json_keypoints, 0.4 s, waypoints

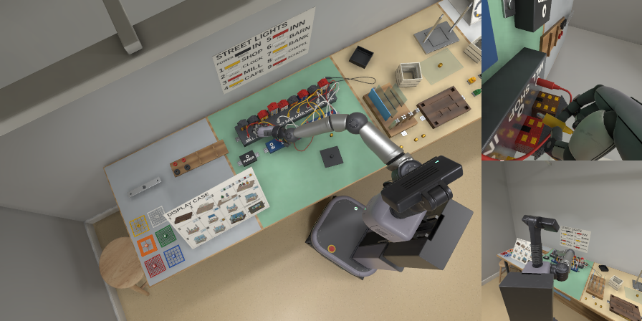R 734 -88 85, 74 -36 -56, 55 81 21, 1, tips 14 28 90, 16 46 91, 5 38 52, -8 37 46. Base. Camera 331 388 1687, 22 -17 -96, -82 -56 -9
{"arm": {"points": [644.8, -44.4, 152.9, 727.9, -96.9, 83.2, 739.8, -79.5, 87.6], "thumb": [14.2, 28.4, 90.1], "index": [15.5, 46.5, 91.4], "middle": [5.2, 38.4, 52.4], "ring": [-8.4, 36.9, 46.2]}, "base": [0.0, 0.0, 0.000]}

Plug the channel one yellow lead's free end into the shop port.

{"arm": {"points": [646.1, -45.4, 142.6, 729.5, -97.1, 72.9, 740.5, -81.0, 77.0], "thumb": [15.7, 38.2, 85.7], "index": [17.6, 37.6, 86.2], "middle": [5.2, 37.8, 52.5], "ring": [-8.3, 35.9, 47.0]}}
